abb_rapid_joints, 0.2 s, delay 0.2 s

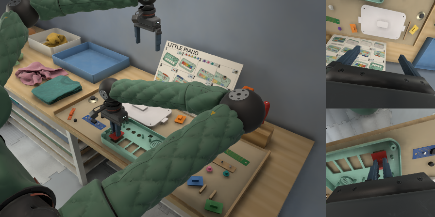R joints 106 18 -103 121 99 -75 97, 537 112 55, 1 0 -100, -7 100 0, 13. L joints 120 38 -102 89 -67 97 -130, 816 197 331, 0 0 -100, 0 100 0, 110. Torso joints 459. Camera 33 -596 802, 60 54 -59, 67 -74 1
T_ROB_R: MoveAbsJ [106.3,17.9,-103.0,121.3,98.5,-75.4,96.8], vmax, fine, tool0;
T_ROB_R: g_MoveTo 12.7;
T_ROB_L: MoveAbsJ [120.5,38.3,-102.3,89.2,-66.9,97.2,-130.2], vmax, fine, tool0;
T_ROB_L: g_MoveTo 110.0;
Set_torso [459.1];

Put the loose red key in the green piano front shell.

T_ROB_R: MoveAbsJ [106.0,17.9,-103.2,121.3,98.2,-75.3,96.9], vmax, fine, tool0;
T_ROB_R: g_MoveTo 0.1;
